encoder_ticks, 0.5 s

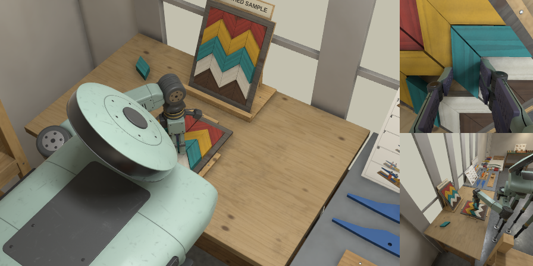R joints -100 103 72 129 68 95 13, 518 187 899, 0 0 -100, -71 -71 0, 41. Torso joints 587. Base. Camera -324 -541 2177, 54 40 -74, 57 -82 -3
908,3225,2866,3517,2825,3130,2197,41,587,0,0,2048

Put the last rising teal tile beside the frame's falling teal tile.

910,3225,2868,3518,2827,3129,2194,51,587,0,0,2048
